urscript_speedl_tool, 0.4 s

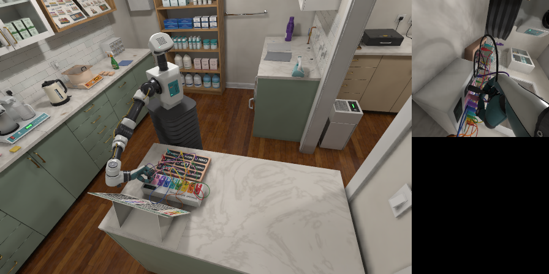R -386 927 672, 85 47 -24, 28 0 96, 0, tips 15 41 107, 18 56 109, 6 45 63, -10 43 56, -22 42 51. Base. Camera 1898, -6 68 73, 100 9 0

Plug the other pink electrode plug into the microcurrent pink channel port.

speedl(in_tool([0.002, 0.000, -0.001, 0.00, 0.02, 0.00]), a=5)
rq_move(245)
set_thumb([-0.007, -0.065, 0.032])
set_index([-0.012, 0.059, 0.028])
set_middle([0.000, -0.003, 0.025])
set_ring([0.001, -0.006, 0.016])
set_little([0.001, -0.004, 0.017])
set_base([0.000, 0.000, 0.000])
